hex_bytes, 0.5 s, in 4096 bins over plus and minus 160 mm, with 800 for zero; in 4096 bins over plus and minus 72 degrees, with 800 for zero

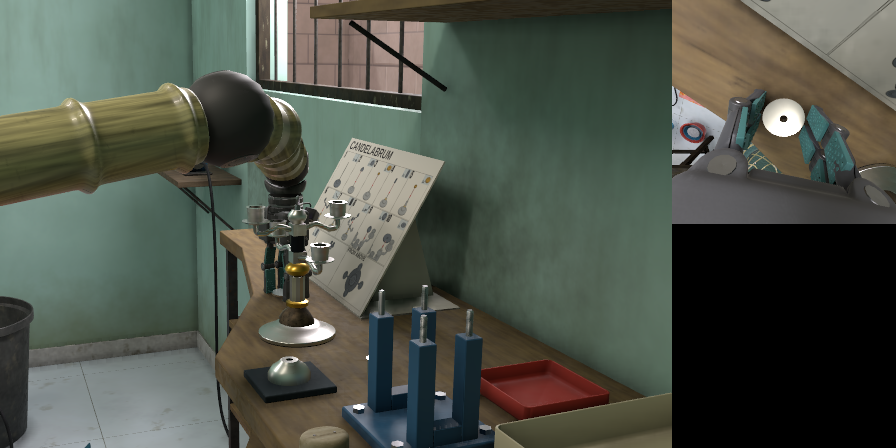R -87 420 1480, 1 100 0, 57 0 -82, 56. Camera 1259, 0 20 98, 100 -1 0

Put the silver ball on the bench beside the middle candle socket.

7FF80676C800800800646
